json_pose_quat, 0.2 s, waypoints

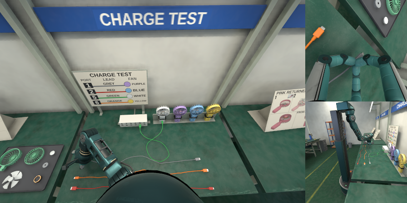R 370 401 45, 18 55 -81, 95 12 29, 1, tips 0 -10 137, 5 3 135, -9 5 137. Base. Head -3 48. Camera 109 -4 795, 67 -4 -74, -6 -100 0
{"arm": {"position": [0.370, 0.401, 0.045], "rotation": [0.109, -0.599, -0.740, -0.286], "gripper": 0.001, "thumb": [0.000, -0.010, 0.137], "index": [0.005, 0.003, 0.135], "middle": [-0.009, 0.005, 0.137]}, "base": [0.000, 0.000, 0.000], "head": [-0.057, 0.835]}

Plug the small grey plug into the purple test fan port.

{"arm": {"position": [0.376, 0.377, 0.064], "rotation": [0.103, -0.611, -0.724, -0.303], "gripper": 0.000, "thumb": [0.000, 0.000, 0.130], "index": [-0.005, -0.003, 0.127], "middle": [0.003, -0.002, 0.127]}}
